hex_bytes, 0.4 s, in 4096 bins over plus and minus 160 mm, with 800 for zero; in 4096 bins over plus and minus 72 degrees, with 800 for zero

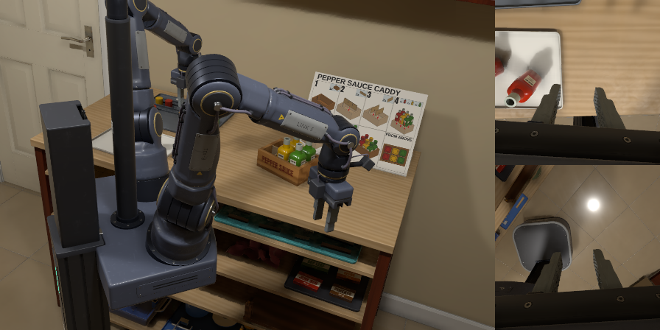R 229 721 1000, 0 100 0, 42 0 -91, 40. L -154 767 1697, 0 100 1, 87 1 -50, 43. Base. Camera 962, 4 50 86, 100 -7 0

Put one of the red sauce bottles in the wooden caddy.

800800800800800800A315CC31E7C97FB7F85E69C1800800800
